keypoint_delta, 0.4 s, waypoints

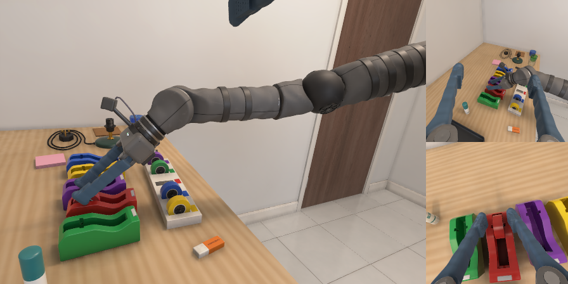R -239 279 457, -68 67 -29, -39 0 92, 38. L -23 -60 291, -70 28 66, 70 11 70, 124. Camera 355, 3 33 94, 100 -8 0

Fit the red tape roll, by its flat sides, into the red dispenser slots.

R499492500505502495499502506 L500500500
